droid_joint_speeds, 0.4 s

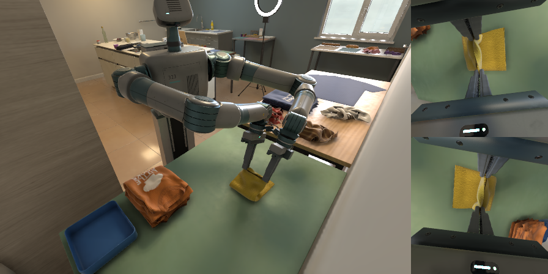R joints 90 -14 -108 91 86 -95 92, 471 118 86, 15 -36 -92, 21 -90 39, 4. L joints 74 46 -85 108 87 -66 -108, 575 142 86, 2 -39 -92, -21 90 -39, 4. Torso joints 685. Base. Camera 936 -346 699, -72 40 -57, 51 86 -4

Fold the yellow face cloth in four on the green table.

[-0.06, -0.13, -0.05, -0.16, -0.02, -0.03, -0.01, 1.00, -0.09, 0.10, 0.01, 0.01, -0.01, 0.10, -0.12, 1.00, 0.000, 0.000, 0.000, 0.000]
